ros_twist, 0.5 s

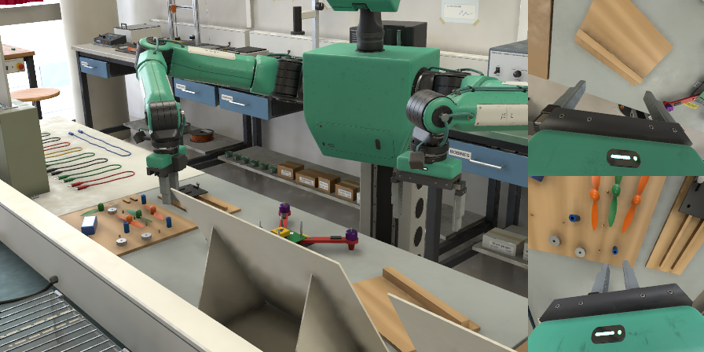R 584 -277 91, 0 0 -100, -99 -16 0, 25. L 564 382 171, 0 0 -100, -3 -100 0, 110. Base. Camera 1688 824 680, -76 -56 -33, -58 81 -4

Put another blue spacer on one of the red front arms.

right_twist: {linear: {x: 0.001, y: -0.022, z: -0.057}, angular: {x: 0.00, y: 0.00, z: 0.00}}
right_gripper: {position: 0.025}
left_twist: {linear: {x: 0.000, y: 0.000, z: 0.000}, angular: {x: 0.00, y: 0.00, z: 0.00}}
left_gripper: {position: 0.110}
cmd_vel: {linear: {x: 0.000, y: 0.000}, angular: {z: 0.000}}
